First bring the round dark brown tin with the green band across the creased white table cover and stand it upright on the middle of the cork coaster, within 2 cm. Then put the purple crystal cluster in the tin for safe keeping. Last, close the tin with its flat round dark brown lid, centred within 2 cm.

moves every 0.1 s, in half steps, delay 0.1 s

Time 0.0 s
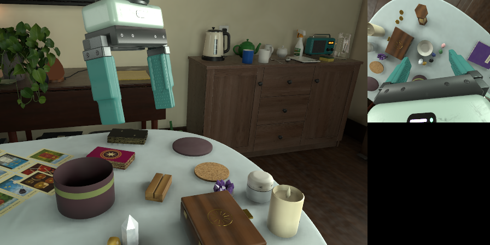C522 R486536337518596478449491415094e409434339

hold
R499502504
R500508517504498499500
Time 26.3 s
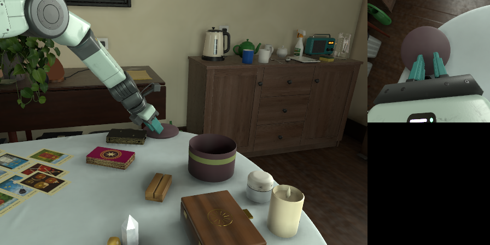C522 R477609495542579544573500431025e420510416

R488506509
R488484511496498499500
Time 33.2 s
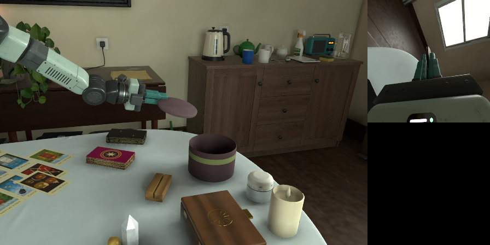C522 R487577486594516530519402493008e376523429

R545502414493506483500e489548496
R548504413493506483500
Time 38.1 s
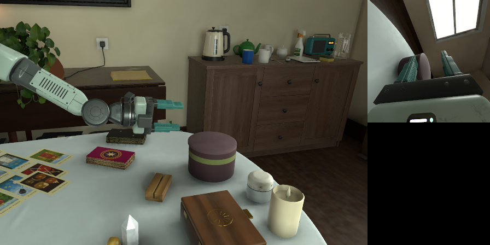C522 R496576449597514522517402489070e371525429

R460456499518506532500
R464460500517504529500
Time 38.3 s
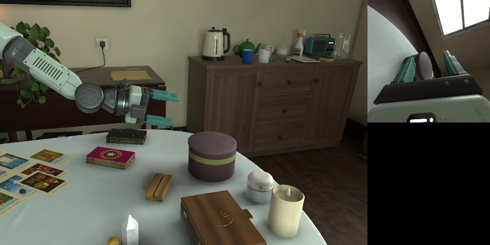C522 R492572449595523521527406482070e370511429

R471468498515502524500
R480478497509502516500
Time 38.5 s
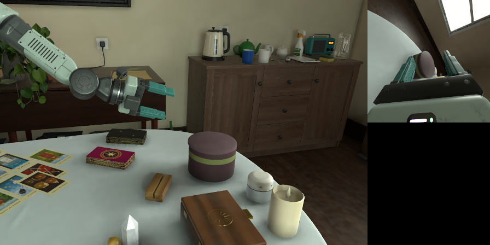C522 R488568449592531522536410476070e371499427

R489488500506502508500
R496496501
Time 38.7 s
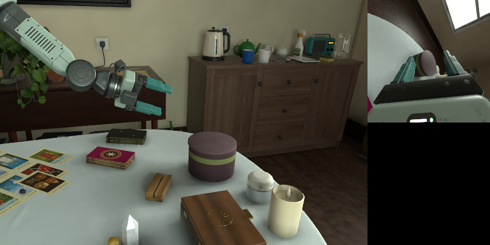C522 R487567449591534522539412474070e371495426

hold
hold
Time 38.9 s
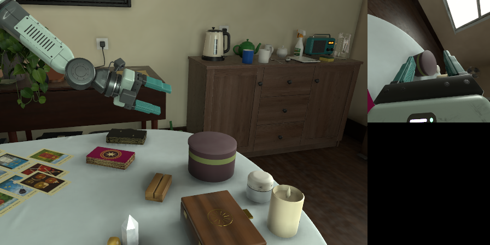C522 R487567449591534522539412474070e371494426

hold
hold
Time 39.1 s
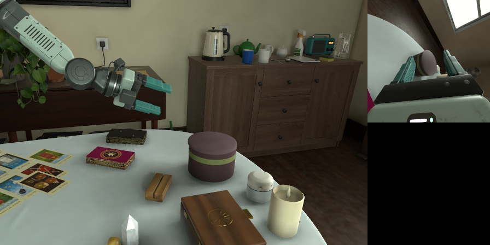C522 R487567449591534522539412474070e371494426

hold
hold
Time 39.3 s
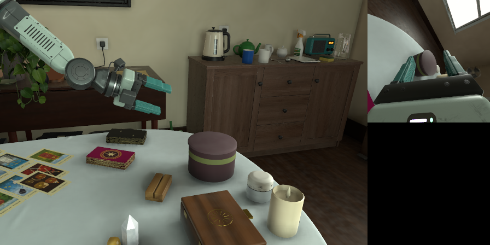C522 R487567449591534522539412474070e371494426

hold
hold
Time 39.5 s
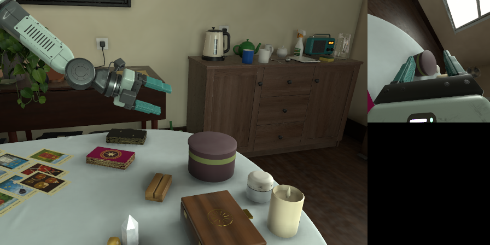C522 R487567449591534522539412474070e371495426

done
